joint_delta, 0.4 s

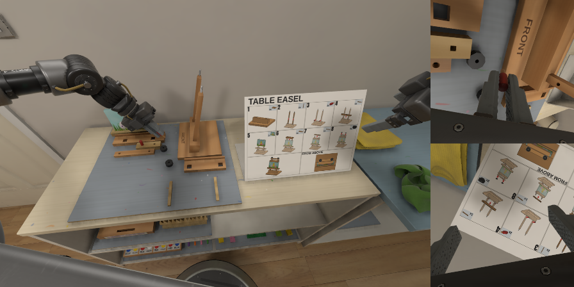R joints 146 53 -123 123 -70 2 107, 531 -360 1055, 57 0 -82, -63 64 -44, 110. L joints 108 55 -114 100 -50 23 -23, 555 301 864, 13 -50 -86, 22 -83 51, 10. Torso joints 604. Camera 129 13 1300, 68 11 -73, 15 -99 0

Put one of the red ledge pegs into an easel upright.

R499501499501501498501500 L328577565530812552509490 T501
